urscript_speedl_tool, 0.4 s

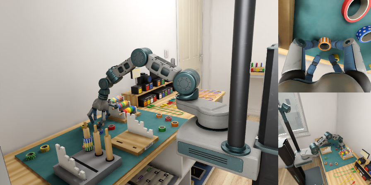R -302 475 1144, -34 94 5, -76 -24 -60, 50, tips 0 -38 157, 38 0 157, 0 31 156, -32 0 156. Base. Camera 1294, -2 26 97, 100 7 0

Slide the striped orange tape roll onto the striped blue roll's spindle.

speedl(in_tool([-0.001, 0.023, -0.058, 0.00, 0.00, 0.00]), a=5)
rq_move(214)
set_thumb([0.000, 0.006, -0.001])
set_index([-0.006, 0.000, -0.003])
set_middle([0.000, -0.006, -0.003])
set_ring([0.007, 0.000, -0.001])
set_base([0.000, 0.000, 0.000])
